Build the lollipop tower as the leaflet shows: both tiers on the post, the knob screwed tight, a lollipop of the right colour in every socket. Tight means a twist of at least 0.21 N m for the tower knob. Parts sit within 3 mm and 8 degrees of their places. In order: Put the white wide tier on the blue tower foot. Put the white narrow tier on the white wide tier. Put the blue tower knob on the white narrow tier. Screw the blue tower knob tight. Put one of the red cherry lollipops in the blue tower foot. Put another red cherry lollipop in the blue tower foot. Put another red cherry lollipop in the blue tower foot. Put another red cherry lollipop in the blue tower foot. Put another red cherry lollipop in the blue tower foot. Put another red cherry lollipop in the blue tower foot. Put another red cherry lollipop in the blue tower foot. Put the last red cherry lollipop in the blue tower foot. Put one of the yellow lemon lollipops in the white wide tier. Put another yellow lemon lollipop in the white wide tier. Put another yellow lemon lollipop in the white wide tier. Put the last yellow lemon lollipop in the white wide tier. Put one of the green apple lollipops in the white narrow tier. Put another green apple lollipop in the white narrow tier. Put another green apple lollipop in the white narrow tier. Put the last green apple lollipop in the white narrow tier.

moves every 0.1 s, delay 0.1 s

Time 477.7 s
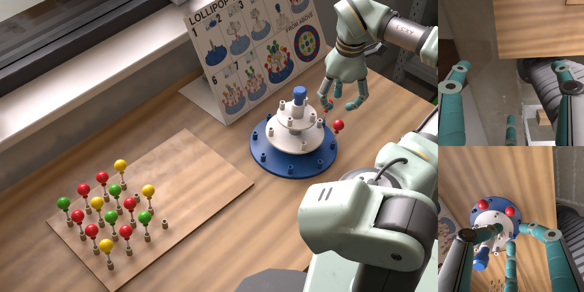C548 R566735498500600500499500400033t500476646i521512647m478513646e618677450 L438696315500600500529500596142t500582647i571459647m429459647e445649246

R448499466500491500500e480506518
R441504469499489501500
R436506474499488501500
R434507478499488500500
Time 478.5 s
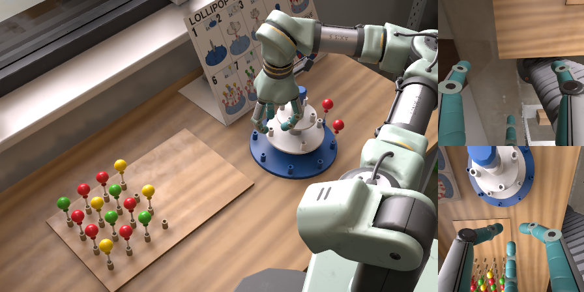C548 R526736479500600500523500403033t500476646i521512647m478513646e595679465 L438696315500600500529500596142t500582647i571459647m429459647e445649246

R432506486500488501500
R432506486500488501500
R432506486500488500500
R432506486501488500500e429506508
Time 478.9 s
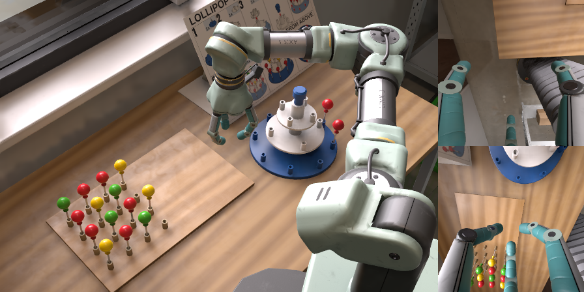C548 R502738474500600500537500407033t500476646i521512647m478513646e573681472 L438696315500600500529500596142t500582647i571459647m429459647e445649246

R432506486501488500500e430504503
R432506486501488501500e430504498
R432506486500488501500e429505493
R432506485500488501500e431503489
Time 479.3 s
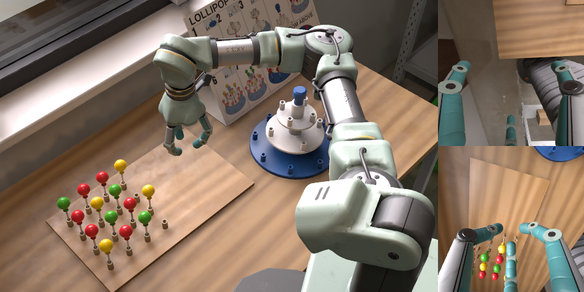C548 R478741469501600500550500413033t500476646i521512647m478513646e548683473 L438696315500600500529500596142t500582647i571459647m429459647e445649246

R432507485500489501500e431502484
R433508486501490501500e432506479
R434508487501492501500e431505474
R440510487501494500500e435507470
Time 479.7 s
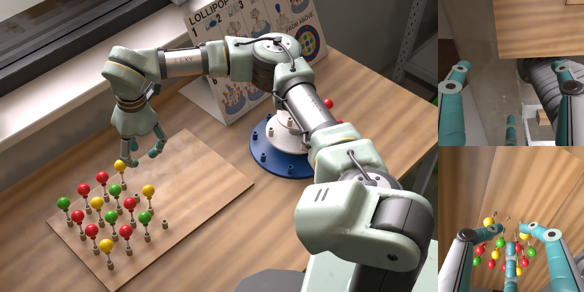C548 R454744463500600500561500421033t500476646i521512647m478513646e525684468 L438696315500600500529500596142t500582647i571459647m429459647e445649246

R455513490
R472512493
R488509497
R496504498500500501500
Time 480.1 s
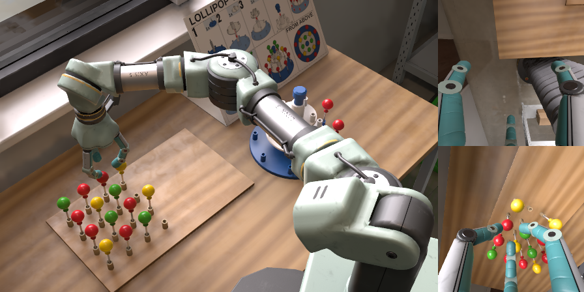C548 R436748459501600500565500424033t500476646i521512647m478513646e507686458 L438696314500600500529500596142t500582647i571459647m429459647e445649245

hold
hold
hold
R500506500
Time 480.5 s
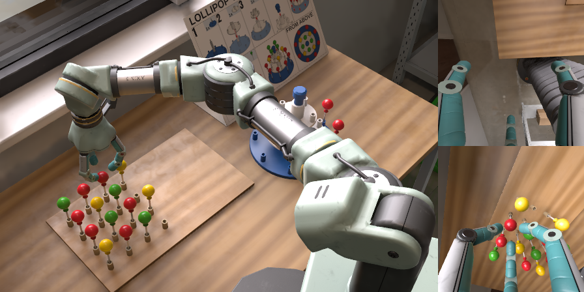C548 R435750459500600500565500424033t500476646i521512647m478513646e506687458 L438696315500600500529500596142t500582647i571459647m429459647e445649245

R500513501
R501517501
R501516500
R501512500
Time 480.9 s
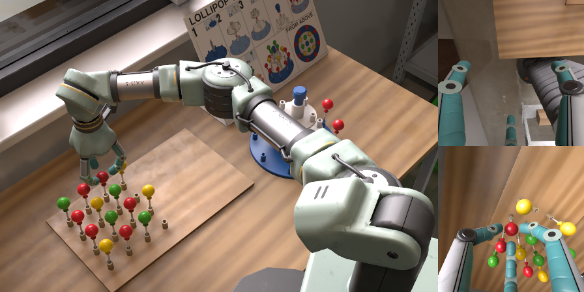C548 R434755460500600500565500424033t500476646i521512647m478513646e505689457 L438696314500600500529500596142t500582647i571459647m429459647e445649245

R501509499t500504500i497498500m503498500
R502505499t500505500i496497500
R501502499i496497500m504498500
Rt500505500i496497500m504498500
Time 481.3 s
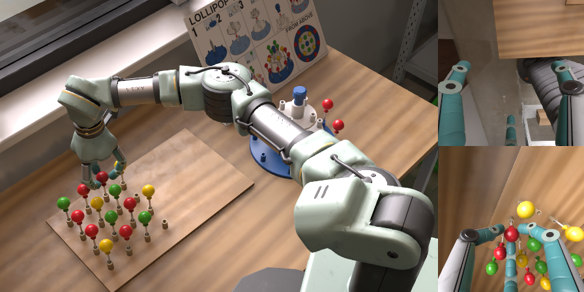C548 R434758460500600500565500424027t500479646i519511647m481511646e505692457 L438696314500600500529500596142t500582647i571459647m429459647e445649245

Rt500504500i496498500m504498500
Rt500501500i499500500m500499500
Rt500503498i495497497m504497498
Rt500506497i491495495m508495496
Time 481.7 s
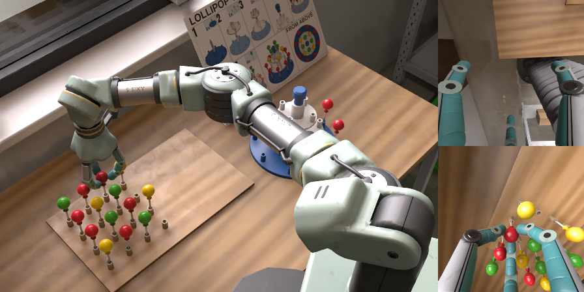C548 R434758460500600500565500424023t500481647i517510647m482510647e505692457 L438696314500600500529500596142t500582647i571459647m429459647e445649245

Rt500508496i489493494m511494494
Ri490494495
R502491499
R502478499
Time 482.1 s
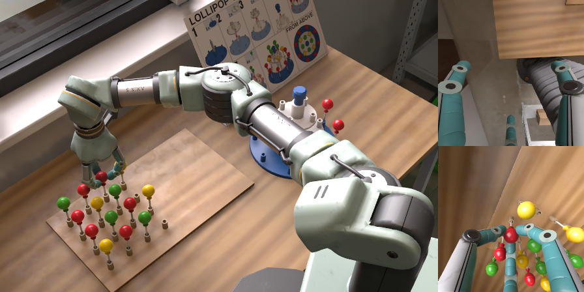C548 R434758460500600500565500424020t500482646i515509646m483509646e505692457 L438696315500600500529500596142t500582647i571459647m429459647e445649245

R507465498
R515458497
R531460495500501500500
R548468494500502500500
